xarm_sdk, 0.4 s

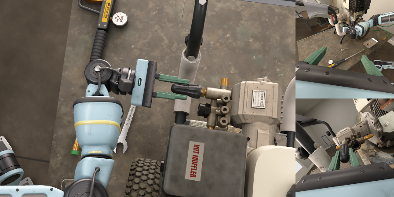R 675 -334 292, 71 -71 1, -69 -69 -23, 27. L 500 159 479, 27 -82 -50, -96 -17 -24, 110. Camera 438 -536 1134, 17 26 -95, 81 -59 -2
right.set_servo_cartesian([674.7, -333.6, 291.8, -88.6, -76.7, -136.5])
right.set_gripper_position(205)
left.set_servo_cartesian([499.7, 158.8, 479.2, -154.8, -56.3, -101.3])
left.set_gripper_position(850)

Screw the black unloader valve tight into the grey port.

right.set_servo_cartesian([675.0, -332.7, 291.8, -89.5, -25.1, -135.1])
right.set_gripper_position(7)
left.set_servo_cartesian([499.7, 158.8, 479.3, -154.8, -56.3, -101.3])
